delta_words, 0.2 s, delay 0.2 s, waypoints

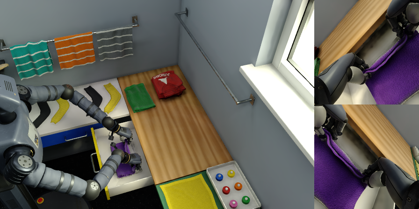R -153 1662 1063, -3 100 -3, 85 4 53, 1, tips 16 38 125, 22 54 127, 3 53 125, -11 44 119, -27 49 110. L -210 1662 1232, -4 100 -1, -100 -4 -8, 1, tips 15 -37 125, 20 -55 125, 1 -52 126, -13 -47 121, -27 -49 110. Base. Camera 2397, 0 73 69, 100 1 0

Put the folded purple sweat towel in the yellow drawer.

R right 4 down 6 away 1 tipaway 0 close 1t505543476i496475487m501489494r499500500l500501500 L right 4 down 6 away 2 tipaway 0 close 1t505460478i499523489m504513493r500500500l500500500 B500500500
